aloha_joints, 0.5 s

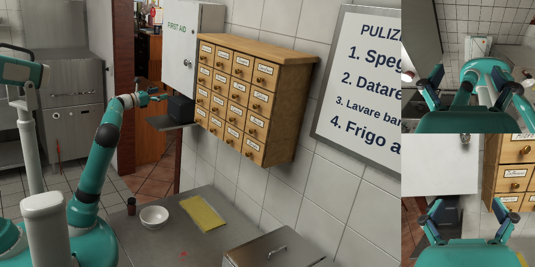R joints 23 -28 112 -118 68 -85, 194 -613 1462, -2 -99 14, -100 3 0, 96. L joints -24 16 56 -20 115 17, 414 197 1323, 0 0 -100, 0 -100 0, 96. Torso joints 575. Camera -1155 73 1943, 75 -52 -41, -54 -84 8
[-0.421, 0.284, 0.971, -0.353, 2.009, 0.289, 1.00, 0.398, -0.495, 1.952, -2.051, 1.191, -1.490, 1.00, 0.575]

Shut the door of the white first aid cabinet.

done
